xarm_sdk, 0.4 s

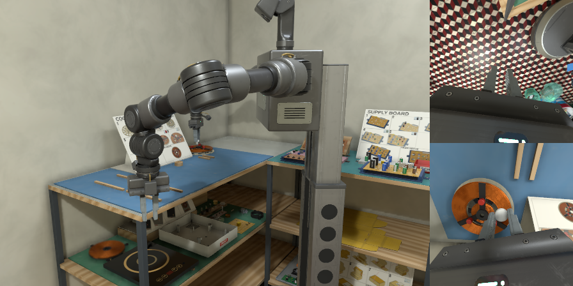R 423 -655 934, -1 1 -100, 31 95 1, 27. L 499 399 914, 0 0 -100, -94 -35 0, 20. Base. Camera 305 1314 1312, 1 -98 -20, -100 0 -1
right.set_servo_cartesian([423.0, -654.6, 934.2, 179.7, -0.8, 161.9])
right.set_gripper_position(205)
left.set_servo_cartesian([499.1, 399.0, 913.9, -179.9, -0.1, -69.7])
left.set_gripper_position(153)
base.move(0.0, 0.0, 0.0)

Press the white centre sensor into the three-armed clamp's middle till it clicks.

right.set_servo_cartesian([418.4, -715.7, 925.6, 180.1, -0.1, 149.9])
right.set_gripper_position(139)
left.set_servo_cartesian([499.5, 399.6, 913.3, -180.0, -0.1, -69.7])
